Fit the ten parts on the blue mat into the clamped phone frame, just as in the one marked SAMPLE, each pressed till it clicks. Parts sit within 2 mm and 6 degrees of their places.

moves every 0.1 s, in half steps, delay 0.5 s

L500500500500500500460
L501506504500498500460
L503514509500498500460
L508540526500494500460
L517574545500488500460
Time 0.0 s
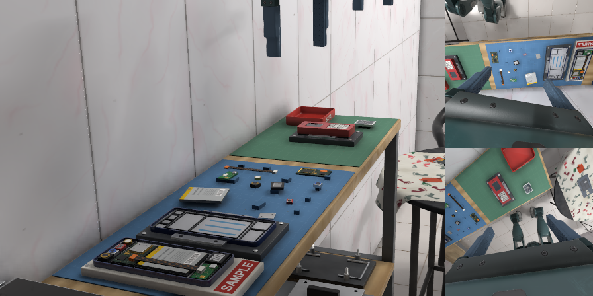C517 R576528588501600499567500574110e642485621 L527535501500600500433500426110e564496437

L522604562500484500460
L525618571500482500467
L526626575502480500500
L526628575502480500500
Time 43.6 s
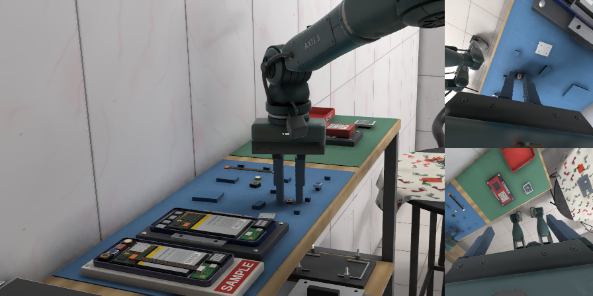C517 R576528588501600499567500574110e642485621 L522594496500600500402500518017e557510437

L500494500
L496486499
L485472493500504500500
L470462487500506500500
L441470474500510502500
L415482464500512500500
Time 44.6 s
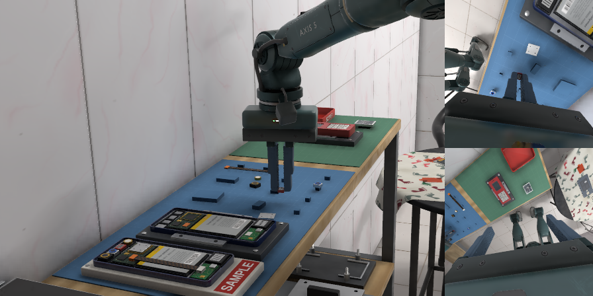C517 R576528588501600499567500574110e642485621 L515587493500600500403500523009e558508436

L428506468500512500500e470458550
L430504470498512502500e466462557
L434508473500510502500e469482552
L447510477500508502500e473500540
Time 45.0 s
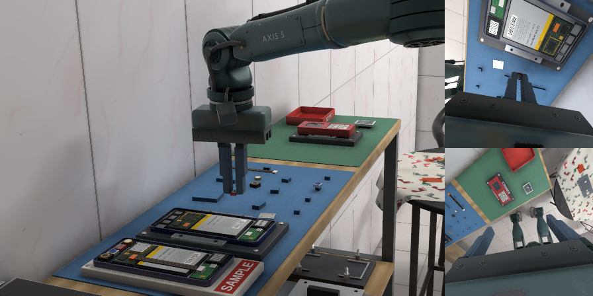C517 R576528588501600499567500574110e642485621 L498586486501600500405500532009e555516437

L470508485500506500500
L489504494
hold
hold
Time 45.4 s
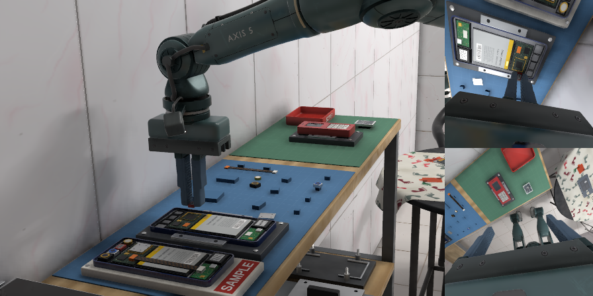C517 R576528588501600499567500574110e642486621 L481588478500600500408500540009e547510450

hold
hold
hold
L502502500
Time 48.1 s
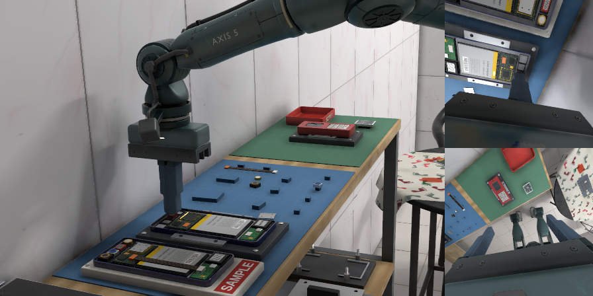C517 R576528588501600499567500574110e642486621 L477588476499600500410500543000e545511452

L500518498
hold
hold
L500512498
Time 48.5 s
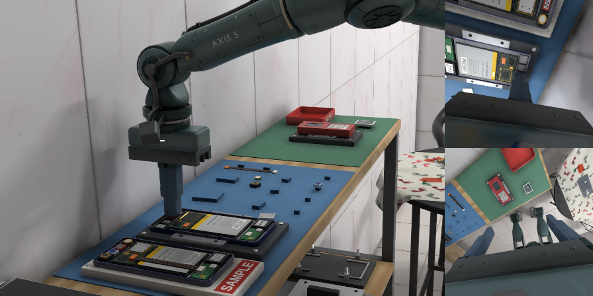C517 R576528588500600499567500574110e642485621 L477589477499600499410499543000e544511453

L500504498
L500492500
L502482502
L508482511
L518492527502500500521
L534500552
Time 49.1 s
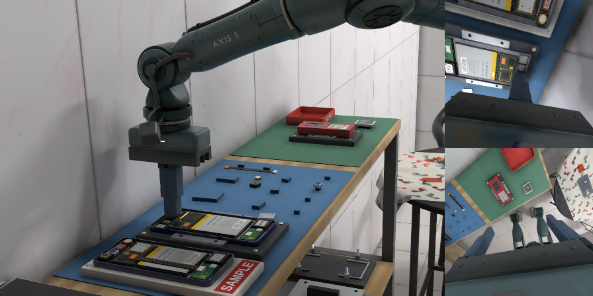C517 R576528588500600499567500574110e642486621 L477590477499600499410499543000e544511453

L552500576
L560498589
L564500594e498468524
L565500596e494464534
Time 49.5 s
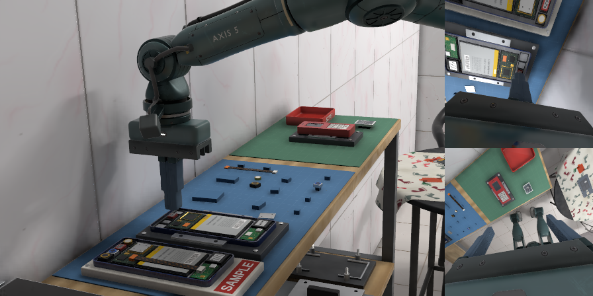C517 R576528588501600499567500574110e642486621 L478587478499600500410500543000e545510451

L565502596e492468539
L564506594502500498500e490470547
L562512591
L552514576
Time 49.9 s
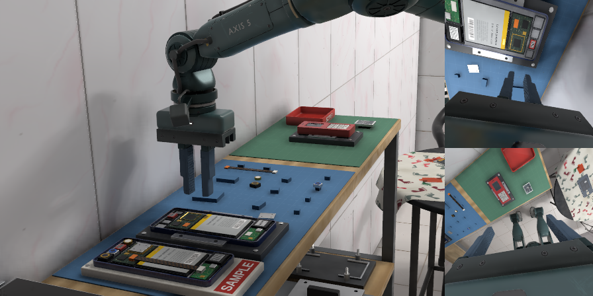C517 R576528588501600499567500574110e642486621 L490587495499600500410499543021e546505454

L539516557
L523514534
L508508513
L502502502
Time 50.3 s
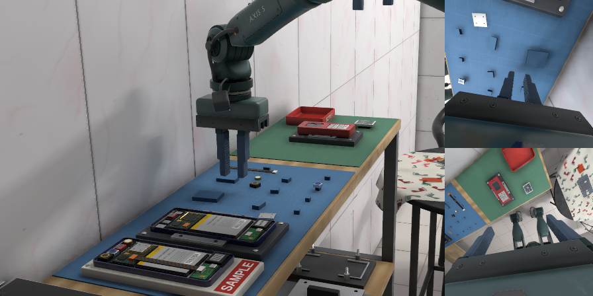C517 R576529588501600499567500574110e642485621 L504588516499600500410500543021e544498464

hold
hold
hold
hold
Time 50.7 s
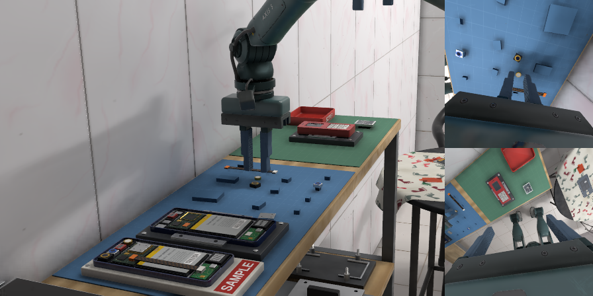C517 R576528588501600499567500574110e642485621 L511591526500600499409500542021e542497471

L500502500
L500506500
L500512500
L500516500
L500512500
L500508500
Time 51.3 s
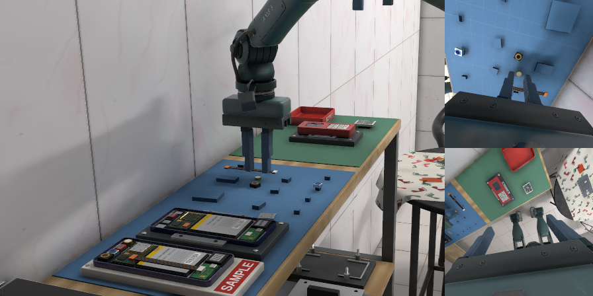C517 R576528588501600499567500574110e642485621 L511591526500600500410500543021e542497471

hold
hold
L500500500500500500488
hold
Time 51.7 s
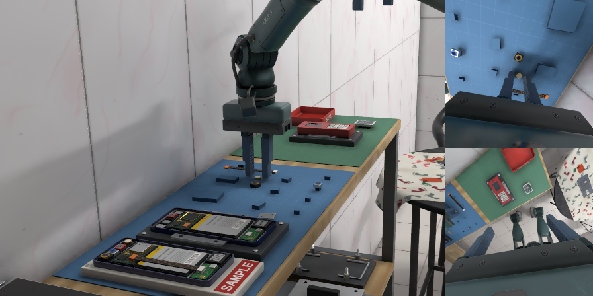C517 R576528588501600499567500574110e642485621 L511594526500600500410500543021e541498471

hold
hold
hold
hold
L500494500
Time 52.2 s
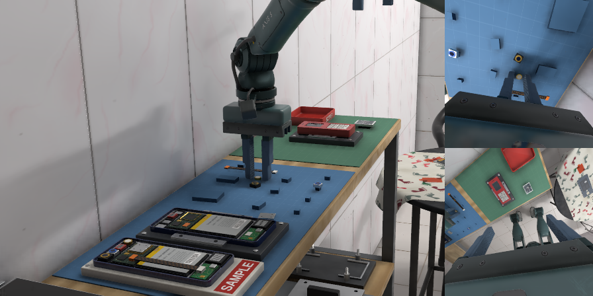C517 R576528588501600499567500574110e642485621 L511594526500600500410500543021e541498472

L498486498
L490472486
L477464468
L455470440
L437482413
L428492397e513526445
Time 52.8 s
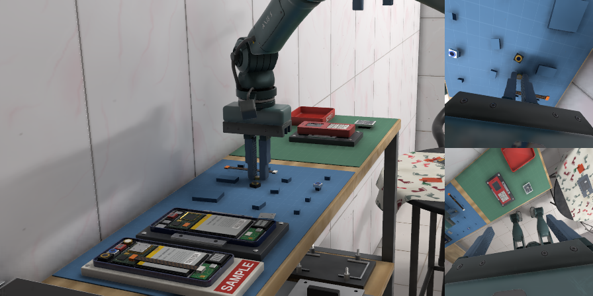C517 R576528588501600499567500574110e642485621 L511593526500600500410500543011e542498471

L423500390498500500500
L422504392
L426508395
L438510411498500502500
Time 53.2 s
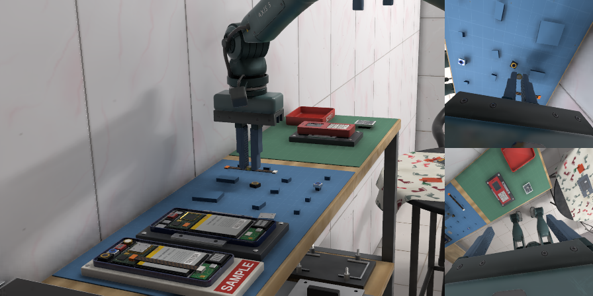C517 R576528588501600499567500574110e642485621 L504587517500600500410500543011e544500460

L451510431
L472506463
L488504484
hold
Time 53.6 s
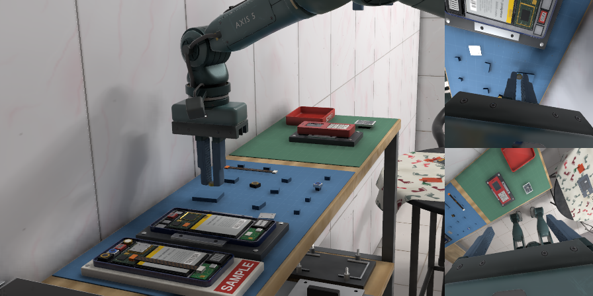C517 R576529588501600499567500574110e642485621 L490587496500600500410500543011e546505454

hold
hold
hold
hold
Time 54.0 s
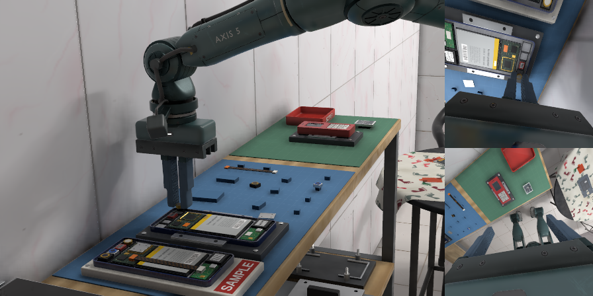C517 R576528588501600499567500574110e642485621 L479588481500600500410500543011e545510452

L500502500
L500504502
L500506502
L500504500
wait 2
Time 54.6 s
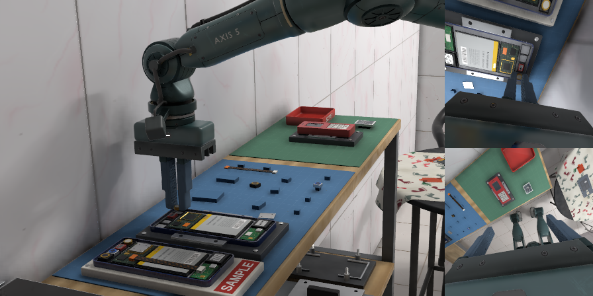C517 R576528588501600499567500574110e642485621 L479589480500600500410500543011e545510453

hold
L500500500500500500507
hold
hold
hold
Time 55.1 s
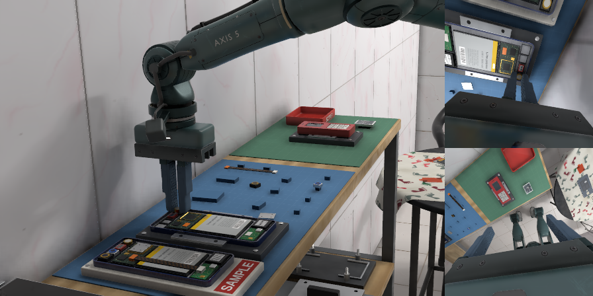C517 R576528588501600499567500574110e642485621 L479590481500600500410500543011e544511453

L500498500
L500494500
L500492500500500500482
hold
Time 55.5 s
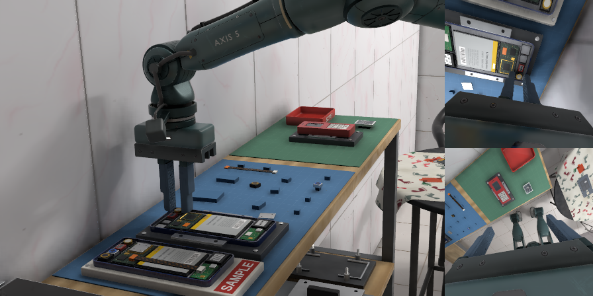C517 R576528588501600499567500574110e642485621 L479590481500600500410500543018e544511453

hold
hold
hold
hold
L500502500
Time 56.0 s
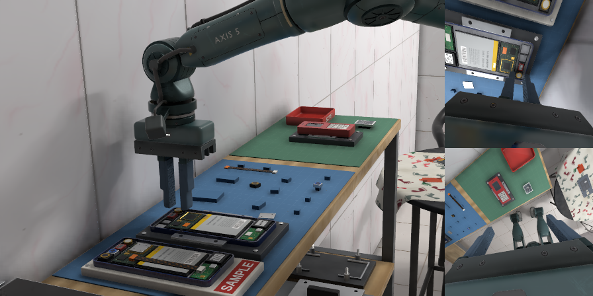C517 R576528588501600499567500574110e642485621 L479588481499600500410500543013e545510453

L500504500
L500508500
L500514500
L500516500
L500520500
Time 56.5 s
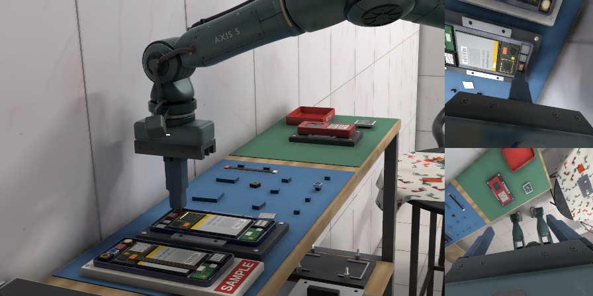C517 R576528588501600499567500574110e642485621 L479589481500600500410500543000e545510453

hold
hold
hold
hold
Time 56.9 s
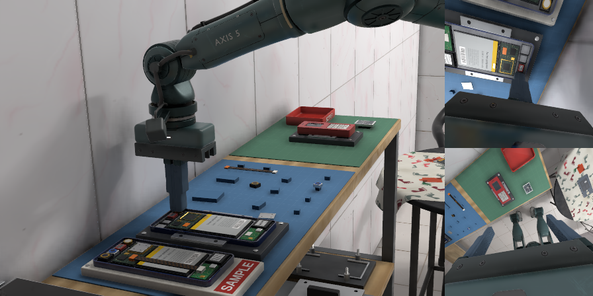C517 R576528588500600499567500574110e642485621 L479590481499600500410499543000e544511453

hold
L500512500
L500506500
L500494500
L502484502
L513484508
L530492515500502500521e513490484
L558498530500506498500e521492471
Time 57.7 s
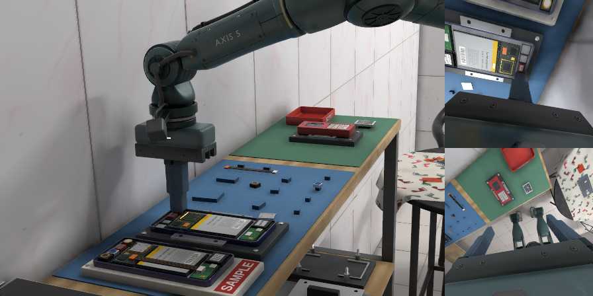C517 R576529588501600499567500574110e642486621 L479590481499600499410500543000e544511453

L584500544502508498500e529498458
L599500551502508500500e531500457
L607500554500508500500e528494466
L605500554500508500500e521484481
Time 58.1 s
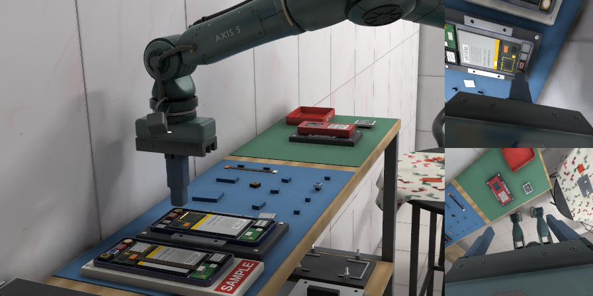C517 R576528588501600499567500574110e642486621 L480587481500600500410500543000e545510451

L607500552500508498500e518478491
L607502552500508498500e510478500
L603504549500510498500e503482505
L586508543500508498500e497490508
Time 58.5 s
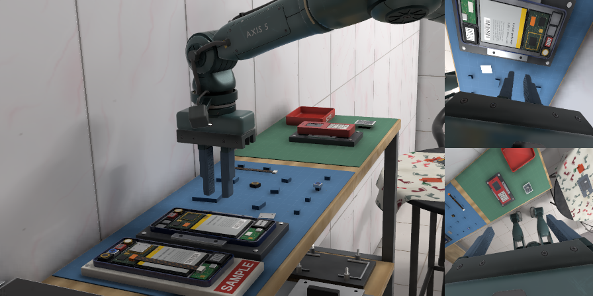C517 R576528588501600499567500574110e641485621 L500587491499600500412499548021e553509442

L566510533500506498500e492496511
L538508518e493500507
L515504507e498500502
hold
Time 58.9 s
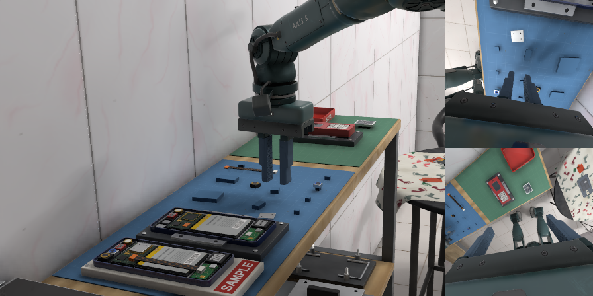C517 R576528588501600499567500574110e642485621 L523588503499600499415500553021e555504441

hold
hold
hold
hold
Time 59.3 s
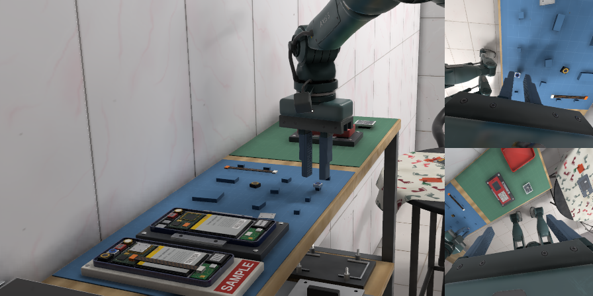C517 R576528588501600499567500574110e642485621 L535589508499600499417500556021e554503443

L500502500500502500500
L500506500502506500500
L500512500502506500500
L500516500500506500500
L500512500
L500506500
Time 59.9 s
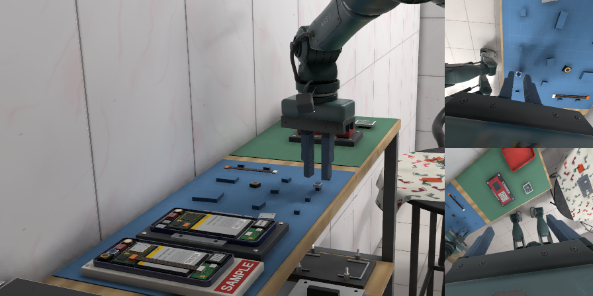C517 R576528588501600499567500574110e642486621 L535589508500600499418500557021e554503443

L502504500
hold
hold
L498500500500500500488
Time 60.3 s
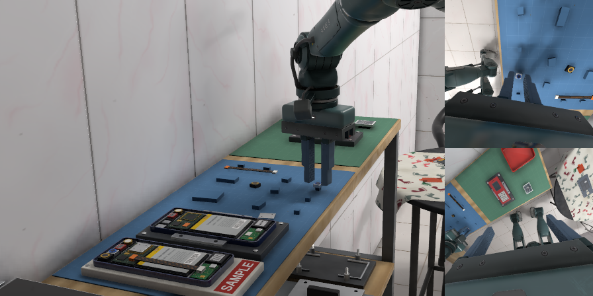C517 R576528588501600499567500574110e642486621 L535592508500600500420500560021e553505443

hold
L500500500
hold
hold
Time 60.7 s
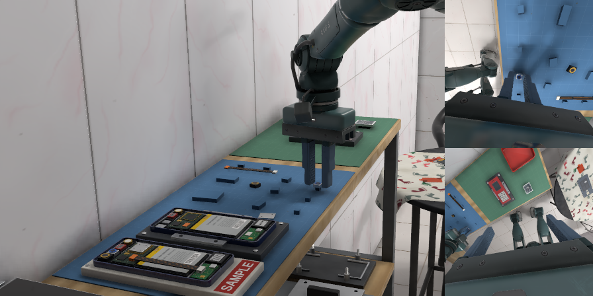C517 R576528588501600499567500574110e642486621 L535593508500600500420500560021e553505443

hold
L500494500
L498488500
L485478491500498500500
L467472480500496500500
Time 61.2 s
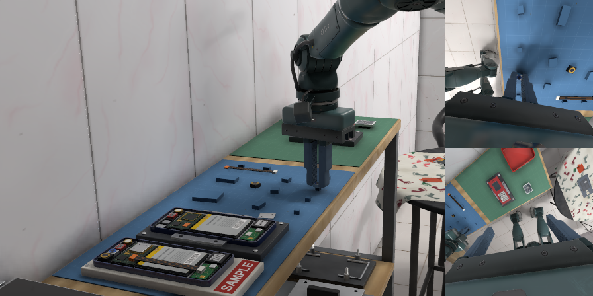C517 R576528588501600499567500574110e642486621 L535593508500600500420500560011e553505443

L437476463500494500500
L407486446498492500500e508500491
L393494436498490500500e501510494
L389500433500490500500e492524497
L386502431500488502500e486534500
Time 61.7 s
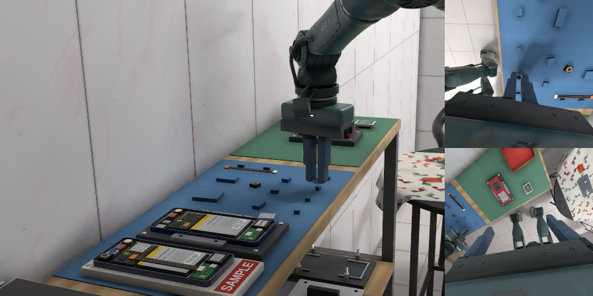C517 R576528588501600499567500574110e642486621 L533589507500600500420500560011e555504441

L386502431498488502500e478530513
L390506431498488502500e469520527
L393508434498490502500e462502546
L406508444498492502500e461498554
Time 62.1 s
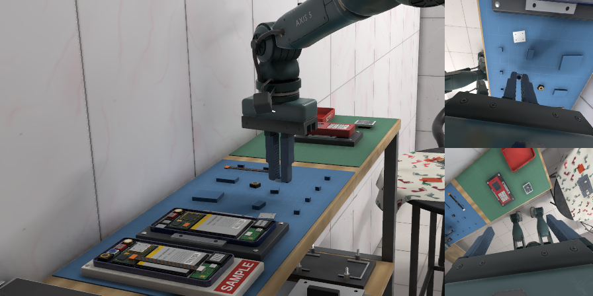C517 R576529588501600499567500574110e642486621 L516586497500600500416500555011e556505440

L428510460498494502500e465504551
L457510477500496502500
L481506491500498502500
L494500497
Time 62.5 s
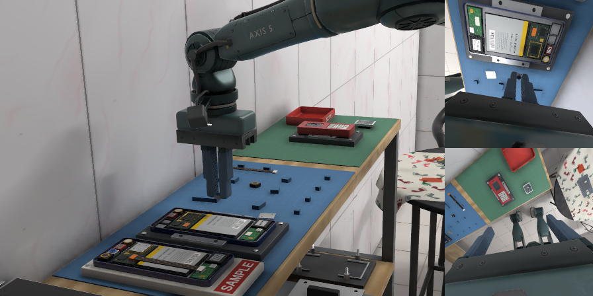C517 R576528588501600499567500574110e642485621 L489587480501600501412500547011e549511445

L498500500
hold
hold
hold
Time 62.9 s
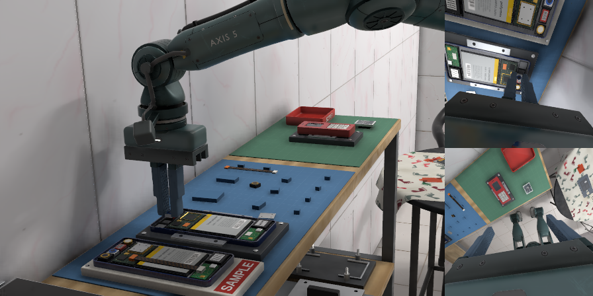C517 R575529588501600499567500574110e642486621 L476588473500600500410500543011e544512452

L500502500
L498504498
L498504498
L500504500
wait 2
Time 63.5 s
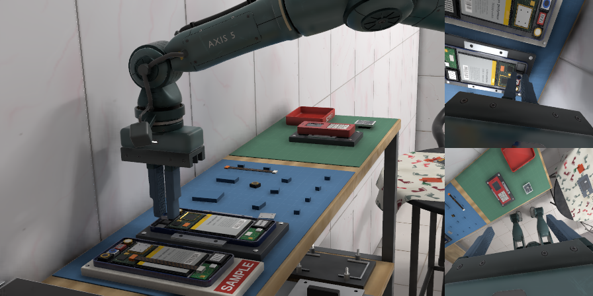C517 R576528588501600499567500574110e642486621 L475589473500600500410500543011e544512453

hold
L500500500500500500507
hold
hold
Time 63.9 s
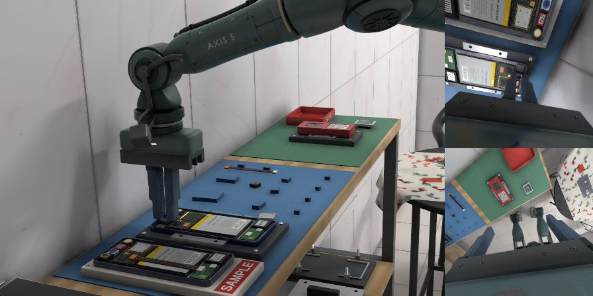C517 R576528588501600499567500574110e642486621 L475589472500600500410500543011e544512453

hold
L500498500
L500490500
L500488500500500500482
hold
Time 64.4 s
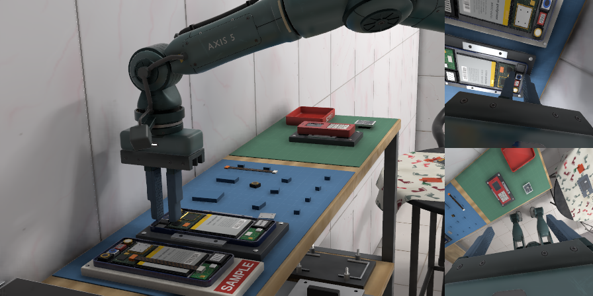C517 R576528588501600499567500574110e642486621 L475589473500600500410500543018e544512453

hold
hold
hold
hold
L500502500
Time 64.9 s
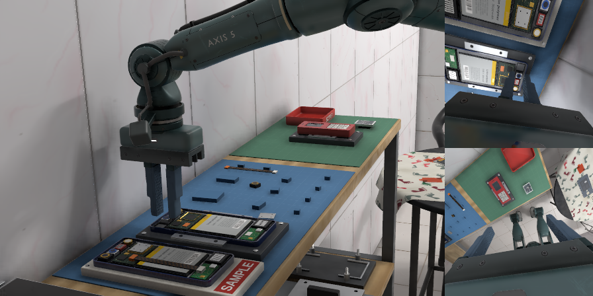C517 R576528588501600499567500574110e642486621 L475588473500600500410500543016e544512453

L500504500
L500508500
L500514500
L500516500
L500518500
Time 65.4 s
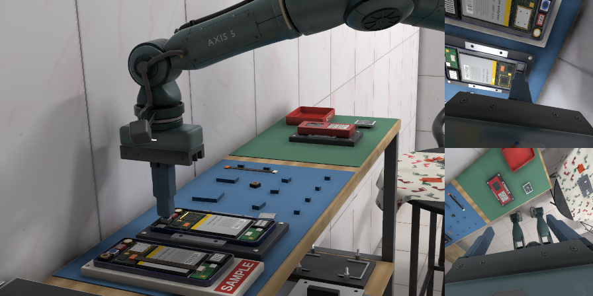C517 R576528588501600499567500574110e642486621 L475588472500600500410500543000e544512453

L500520500
hold
hold
hold
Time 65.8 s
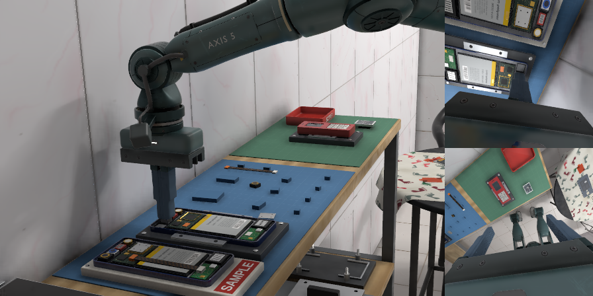C517 R576528588500600499567500574110e642485621 L475589473499600500410499543000e544512453

L500512500
L500504500
L500494502
L501486504
L510486514500502500500
L523492530500506500523
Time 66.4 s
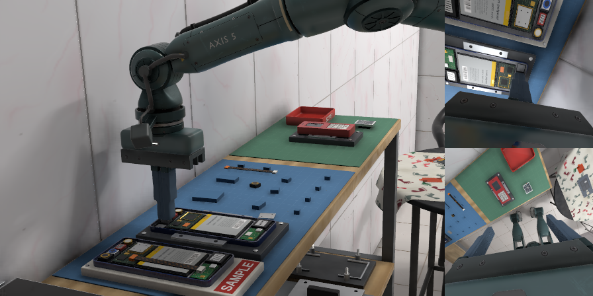C517 R576528588500600499567500574110e642486621 L475589472499600500410500543000e544512453

L545498558500512500500
L565500586502516500500e512478490
L577500602502518500500
L582500607500520498500
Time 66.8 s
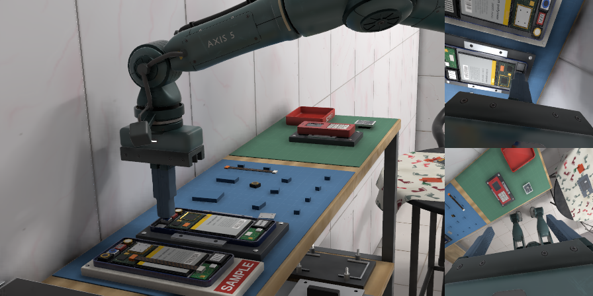C517 R576528588501600499567500574110e642486621 L475587473500600500410500543000e545511452

L584506607500522498500
L579510600502520498500
L567514584502516498500
L552516565500512498500e489480541
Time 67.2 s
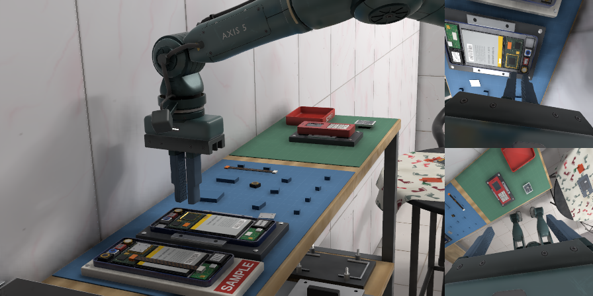C517 R576528588501600499567500574110e642485621 L486587488499600500414500551021e547507450

L530514539500508500500e493486529
L512506516e496496512
L502502502e500498500
L498502500502500498500
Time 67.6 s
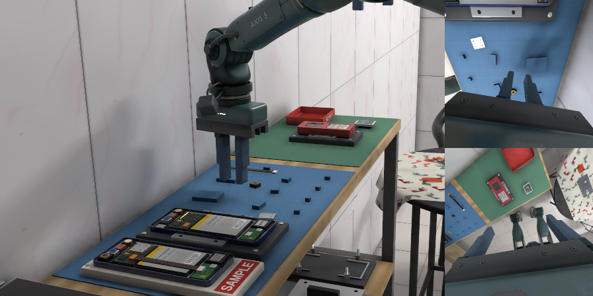C517 R576528588501600499567500574110e642485621 L504588510500600500423500564023e545502457

hold
hold
hold
L500502500
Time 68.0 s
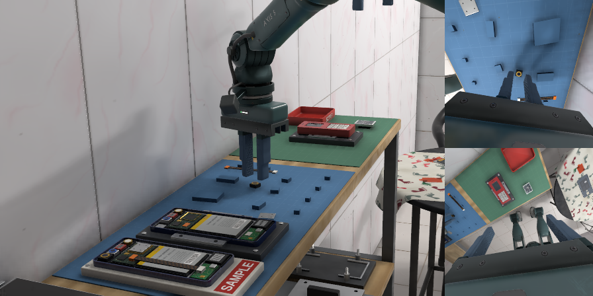C517 R576528588501600499567500574110e642485621 L510591517500600499426500568023e544500461

L500506500
L500510498
L500514498
L500514498
L498508500500502500500
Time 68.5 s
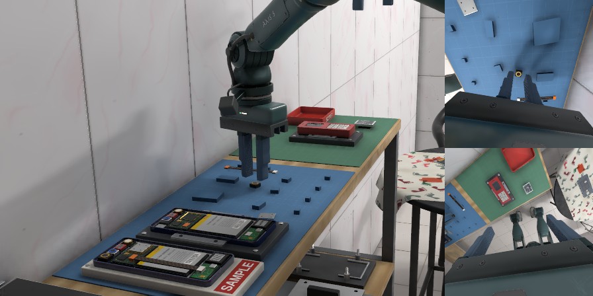C517 R576528588501600499567500574110e642485621 L509591517500600500426500568023e544500461

hold
hold
L502500500500500500488
hold
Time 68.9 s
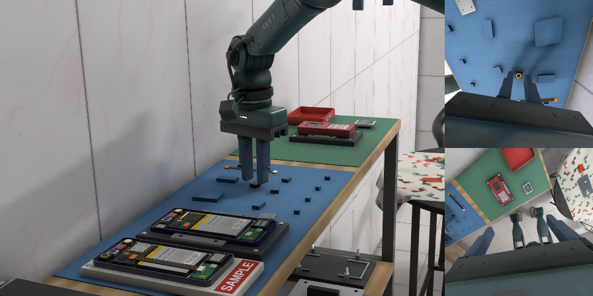C517 R576528588501600499567500574110e642485621 L509593517500600500426500568023e543501462

hold
hold
hold
L500500500500500500497
